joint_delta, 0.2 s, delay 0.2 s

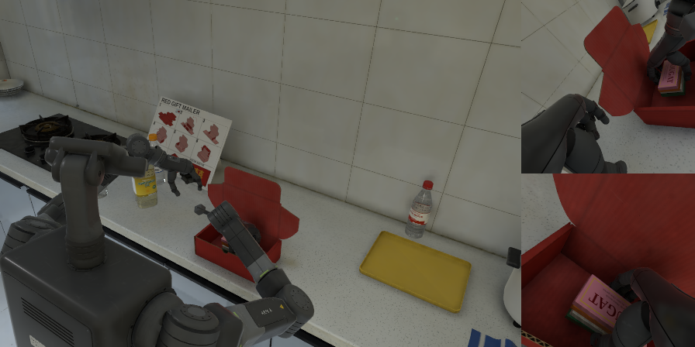R joints 65 14 -62 99 26 -97 63, 538 -8 838, 0 0 -100, 100 -1 0, 53, tips 15 12 124, 21 79 125, 4 80 125, -12 80 121, -28 76 109. L joints 61 44 -28 93 82 -76 -21, 573 222 958, 14 -18 -97, -61 75 -23, 39, tips 15 -9 124, 16 -84 125, 6 -43 75, -10 -40 66, -21 -39 59. Torso joints 218. Base. Camera -292 -544 1702, 75 43 -51, 51 -86 4

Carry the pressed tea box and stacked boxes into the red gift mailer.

R486506481493488526511485t500524496i500487498m500493499r500497500l500500500 L524460489416516498422499t500500500i500500500m500500501r500500500l501500499 B500500500
